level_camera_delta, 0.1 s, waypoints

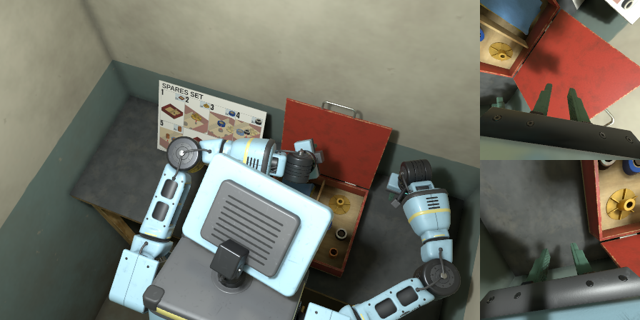R 412 1445 595, -1 100 0, -92 -1 40, 40. L 131 1264 684, 30 74 61, -18 -58 79, 30. Base. Camera 1591, -7 88 47, 100 8 0

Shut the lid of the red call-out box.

R500500500 L509473522511515500500 B500499499
